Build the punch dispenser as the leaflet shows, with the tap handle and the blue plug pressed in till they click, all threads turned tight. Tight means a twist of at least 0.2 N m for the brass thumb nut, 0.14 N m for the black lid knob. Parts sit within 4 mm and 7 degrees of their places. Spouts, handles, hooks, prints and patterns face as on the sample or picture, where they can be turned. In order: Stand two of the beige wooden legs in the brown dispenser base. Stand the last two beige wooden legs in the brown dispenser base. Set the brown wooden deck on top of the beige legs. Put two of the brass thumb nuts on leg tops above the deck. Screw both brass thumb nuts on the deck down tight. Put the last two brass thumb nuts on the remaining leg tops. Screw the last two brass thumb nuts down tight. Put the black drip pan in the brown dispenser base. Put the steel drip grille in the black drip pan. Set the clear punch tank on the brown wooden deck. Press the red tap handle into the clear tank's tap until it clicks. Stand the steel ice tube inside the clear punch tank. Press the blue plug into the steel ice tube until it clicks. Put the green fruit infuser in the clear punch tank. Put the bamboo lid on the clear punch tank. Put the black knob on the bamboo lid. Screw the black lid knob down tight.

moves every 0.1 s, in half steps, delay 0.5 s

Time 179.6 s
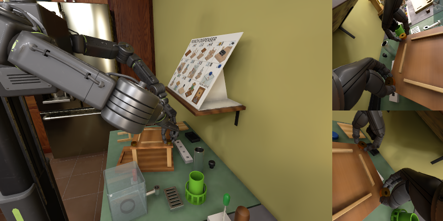C520 R502595411492600496591509541018t511521604i520551605m506553605r492536547l482535542e481524330 L500595450494600506423491563019t512478604i520448605m505446605r492464547l482465543e438502495

hold
hold
L494498497
hold
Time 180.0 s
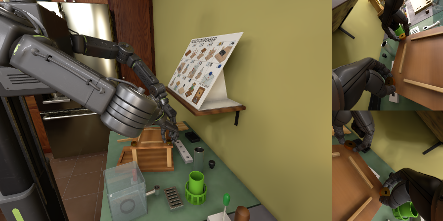C520 R501595411492600498596508527018t513522604i520552605m506553605r492536547l482535542e479528332 L500595450493600506423491563019t512478604i520448605m505446605r492464547l482465543e438502495

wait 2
R496500499t502515496i499494498m499490496 Lt502486496i499508497m500506498
Rt501505499i500498500m500496499 Lt501495499i500503499m500502499e496510501
R498498500500500500500t500499500i500501500m500501500 Lt500501500i500499500m500499500
R496496499t500499500i500501500m500501500 L494496499502498500500t500501500i500499500e491516504
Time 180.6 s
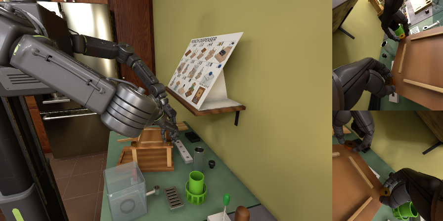C520 R501595411492600498596508527018t513522604i520552605m506553605r492536547l482535542e479528332 L500595449493600506423491563019t512478604i520448605m505446605r492464547l482465543e438502495

R496486497500488500500t500499500i500502500m500502500 L494484501502486500500t500501500i500498500m500498500e492500509
R497474495500470500500t500498500i500502500m500502500e514472480 L494474501500472500500t500502500i500498500m500497500
R497476495500434500500t500495500i500507500m500507500r500499501l500499501e519456467 L496474501500452500500t500505500i500493500m500494500r500501501l500501501
R496484497500404502500t500493500i499510500m500510499r500499503l500499503e521444463 L496484499500434500500t500506500i500490500m500492500r500502503l500500502
R496494497500384502500t500496500m500508499r500499506l501498504e524436470 L498494500500410498500r500501505l500501503
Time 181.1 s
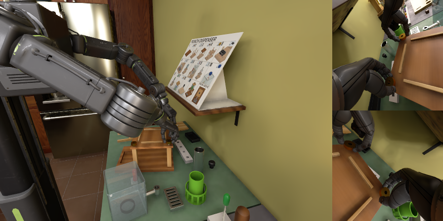C520 R502595411492600498596508527021t513520604i520553606m506554606r492536547l482535542e479528332 L500595449493600506423491563022t512480605i520447605m505445605r492464547l482465543e438503495

R496496499500378502500r500499505l501499505 L502498502500392498500t501502500r500501504l501502505
R498496500502382500500l500499502 L503496505501378496500
R500496500502390500500r500500502l500500501 L501496504501372496500r500499503l500500502e513552464
R502496498502396500500l500500501 L498498502501372496500r500499503l500500501e529538453
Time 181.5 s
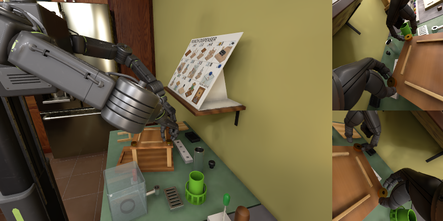C520 R501592411493600495587508548029t513517604i520558606m506559606r492535547l482535543e481524329 L499592450492600505413490548029t512483605i520442605m505440605r492465547l482465543e435503497

R504494499502402500500m500499500r500500502l501499502 L496498499501376496500l500500502e545520443
R504494501504426501500 L496498499500408498500l500500501
R497494504504456501500r500500502l500500502 L496498497502448498500r500501501l500500501e528498469
R496496501
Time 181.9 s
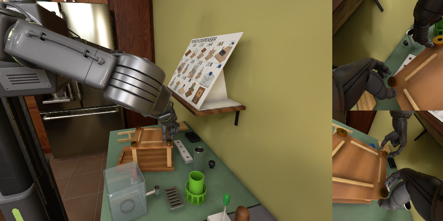C520 R500592410496599490537510592038t513514604i520565606m506565605r492534553l482533547e485513326 L500592450490599500401490489038t513486604i520436605m505435605r492466552l482467548e432512497

R496498501 L496498499502494500500
hold
hold
L498500500
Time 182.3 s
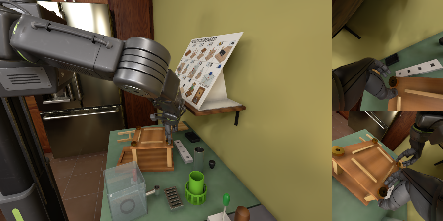C520 R501592410501600490487510599038t513514604i519565606m506564605r492534554l483532549e488507331 L500592450494600494427491433038t513486605i520436605m505435605r492465555l482467549e437517490

hold
hold
L500500500
hold
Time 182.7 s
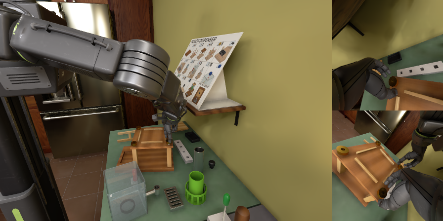C520 R501592411502600491482509598038t513514604i519565606m506564605r492534556l482533550e488508331 L500591450494600494430492429038t513486605i520436605m505435605r492466555l482467550e439516488

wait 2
R498514500t500502500i500498499m500499500 L498514498t500498500i500501500m500501500e508500491
R496526501t500507500i500492499m500493500 L500526498498500500500t500493500i500507500m500507500e513498486
R496524501t500512500i500488500m500489500 L500524500t500488500i500512500m500511500e512496488
Rt500502500i500498500m500499500 Lt500491500i500508500m500509500
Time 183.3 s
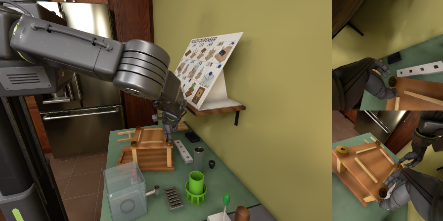C520 R501592411502600491482509598038t513514604i519565606m506564605r492534556l482533550e488508331 L500592450494600494430492429038t513486605i520436605m505435605r492466555l482467550e439516488

Rt501508498i500497499m499497499r500500499l500500499 L498500500t500494499i499502500m500502500
R498498500500504500500t500503499i500498499l501500500 L498498500500508500500t501488496i499503498m500503498r500500498l501500498
R498498500500524500500t501511498i500493499m500493499r500500498l500500499 L498498500500544500500t502481494i498507498m500507497
R498498500500546500500t501516496i499491499m500491498r500500497l500500498 L498498500500582500500i499509497m500509496r500500497
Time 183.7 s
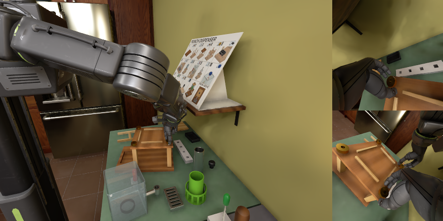C520 R501595411501600491482509598031t513517604i520560605m506561605r492534556l482533550e488509332 L500594450494600494430491429031t513483605i520439605m505439605r492466555l482467550e440516487

R498498500500560500500t502518494i499491498m500491497l500500498 L498498498500612500500t501483495i499510498m500509497l500500498
R496498501500564500500t502519494i499491498m499490497r500500498l501500498 L496498499500622500500m500509497r500500498
R496498501500564500500r499500498l501501498 L498498498500618498500r500500498l500500498e486458532
R498498500502566500500r499500498 L496498497498606498500t500483494r500500498l500500498
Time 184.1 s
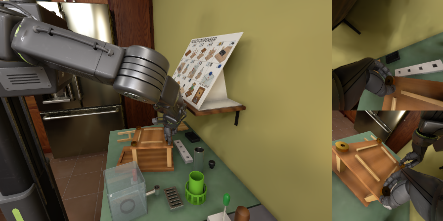C520 R501596411501600491484509598022t513522604i520556605m505557604r492534555l482533550e487510332 L500595450494600494428491431021t513476604i520443605m505443605r492466554l482467549e440515487

R498500498502568498500t503519494r500500498l500500498 L498498498498590498500
R500498498500572498500 L498498498498574500500r500500498l500499498
R500498498500584498500r500501498l500500498 L498498500500562500500e520466490
R502498498500596498500 L498498500500554500500t500486496i499506498m500507498r499499498e519474487
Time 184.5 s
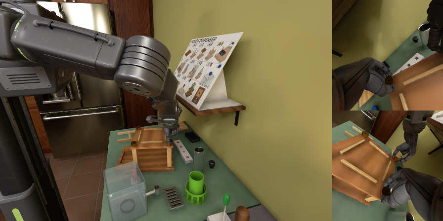C520 R501595411498600490516510598019t512524604i520554605m505556605r492534552l482533547e488506332 L500595450490600499402490484019t514476604i520445605m505444605r492466552l482467546e437511493

R500500498500610498500 L498498500500550500500t500488497i499504499m500505499l500499499e514484488
R500498498500614498500i498492497m500490496r500501498l500501499 L498498500500546498500m500506498e507496493
R498498498500586498500 L498498498500532498500r500499499
R498498498500550498500 Lt500487496i499505498
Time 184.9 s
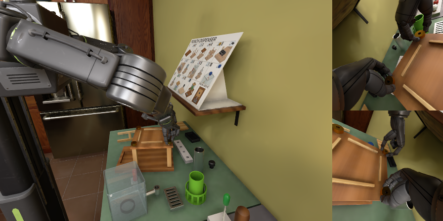C520 R501595411495600492552509585018t512524604i520554605m504556605r492534550l482533545e486514328 L500596450491600503407491535019t513476604i520445605m505444605r492466550l482466544e437504496

Lt500485495i499507498m500507497r500499499
Lt500483494r500499499
L498498498500502500500t500482494i499508498m500508497
hold
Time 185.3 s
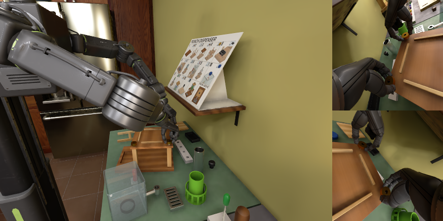C520 R501595411492600497591509540018t513524604i520554605m504556605r492535548l482534544e482523330 L500595450493600505420491559020t513477604i520445605m505444605r491466548l482465543e439501494

Li499507498
hold
hold
Rt501509498i499496499m500495499 Lt500491498i499504499m500504499
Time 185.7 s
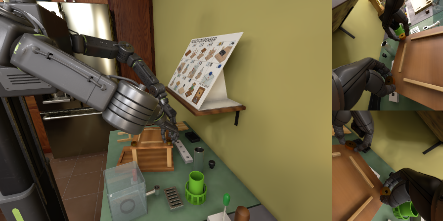C520 R501595411492600498596508527018t513524604i520554605m504556605r492536547l482534543e480526332 L500595450493600506423491563019t513477604i520445605m505444605r492464547l482465543e439501494

Rt499500500i500499500m500499500 Lt500499500i499500500m500501500e493512503
Rt500499500i500501500m500501500 Lt500501500i500499500m500499500
R496496499500498500500t500499500i500502500m500502500 L496498499500498500500t500501500i500498500m500498500e491516506
R496486497500486500500t500499500i500503500m500503500 L496486499500486500500t500501500i500498500m500497500e488510510
R498474498500470500500t500498500i500503500m500503500 L494474497500472500500t500502500i500497500m500497500e483504517
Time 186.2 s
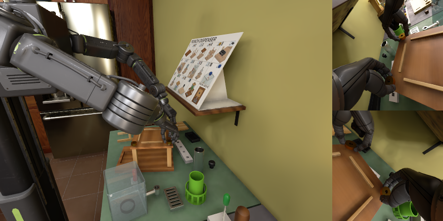C520 R501595411492600498596508527018t513524604i520554605m504556605r492536547l482534543e480526332 L500595450493600505423491564019t513477604i520445605m505444605r492464547l482465543e439501494

R498476498500436500500t500492500i500508500m500507500r500500502l500499502e518456471 L496474497500452500500t499507500i500493500m500493500r500500502l500500501e476516518
R496486497500404500500m500505500r500499503l501498503e520444467 L496484497500432500500i500493500r500501503l500502504
R496492499500384502500m501504500r500498504l500499504 L500492500500410500500r500502506l500501504
R496496499500376502500r500499504 L502496500500392498500l500501502
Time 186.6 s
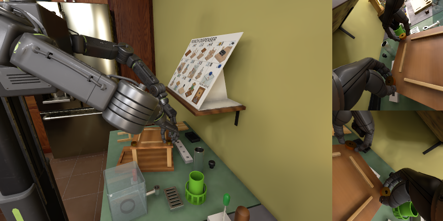C520 R501595411492600498596508527023t512522605i520556605m504558606r492536547l482534543e480526332 L500595450493600505423491563024t514479605i520444605m505443605r492464547l482465543e438502495

R496498499502382502500r500500503l500499502 L502498502500378498500r500500503l501501503e496560479
R498496500502390500500r500500503l500500501 L501498504501372496500r500500503
R502496498502400500500l500500501 L500498502503374496500r500500502l501501503e529538453
R504494499502406498500l501500501 L496498501502380498500e543520445
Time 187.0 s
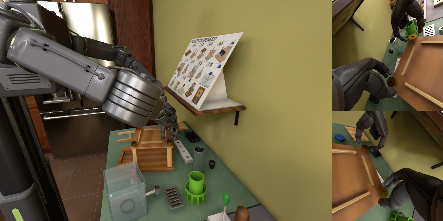C520 R501592411493600494578509562036t512515605i520563605m505564606r492535550l482533545e483521328 L500592450491600503408490538036t513485605i520437605m505436605r492465549l482466545e434505498

R504494503504426499500r500500502 L496498499502408500500r500500501e544502451
R498494502504454501500l501500501 L496498497502444500500
R496496501l500500501 L496498497
hold
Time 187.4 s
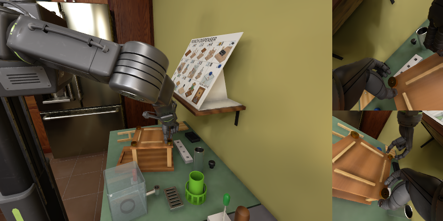C520 R500592410497599490522510597038t512514605i520564605m505565606r492534553l482533548e487509328 L500592450491600497405490472038t512486605i520436605m505435605r492466554l482467549e432515496

hold
hold
hold
R498502500t500501500m500499500 L498502500t500499500
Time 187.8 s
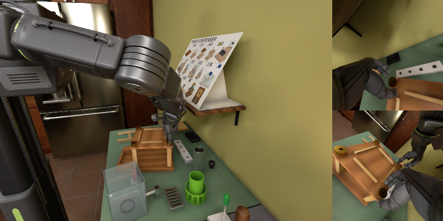C520 R501592411501600491484509598038t512514605i520564605m505565606r492534555l483533549e488506332 L500592450494600493429491430038t512486605i520436605m505435605r492466555l482468550e438517489

R498516500t500507500i500494500m500493500 L498514498t500494500i500506500m500506500e507496493
R498528502t500512500i500488500m500488500 L498526500t500488500i500511500m500511500e512496488
Rt500503500i500497500m500498500 L498522500i500511500m500511500e512494490
Rt501508498i500496499m500496498r500500499 Lt500495499i500502500m500501500
Rt502514496i499496498m499494497r500500497l500500498 L496502499500502500500t501489497i499504499m500503499r500500498l500499499
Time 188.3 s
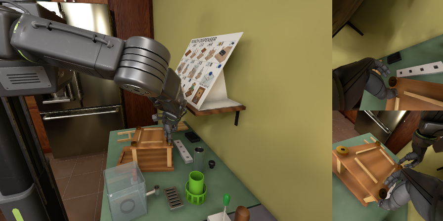C520 R501592411501600491482509598038t512514605i520564605m505565606r492534556l482532550e488506332 L500592450494600494430491429038t512486605i520436605m505435605r492466555l482468550e438517488

R496498499500504498500t502521493i499490497m499489496l501500498 L498500500500508500500t502482494i499507498m500506497l500500498
R498498500500524498500t502518495i499492498 L498500500500544500500t502482494i499509497m500509497r500500497
R498498500500544500500r500500498l501501498 L500498498500582500500t502483495i498511497m500509497l501500498
R498498500500560500500r500500498e507472505 L498498498500612500500r500500498l501500498
